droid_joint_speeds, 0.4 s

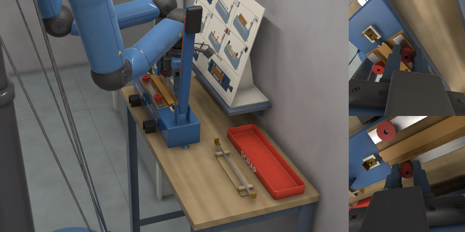R joints -29 7 93 0 -100 -127, 430 -24 104, -1 0 -100, 42 91 0, 23. L joints -17 5 95 0 -100 52, 453 105 103, 0 0 -100, 58 -82 0, 23. Torso joints 819. Base. Camera -326 -1362 974, 41 74 -53, 88 -48 0

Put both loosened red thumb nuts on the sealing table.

[-0.08, -0.02, 0.12, 0.00, -0.10, 0.76, 0.86, 0.16, -0.21, 0.34, 0.00, -0.13, -0.71, 0.86, 0.000, 0.000, 0.000, 0.000]
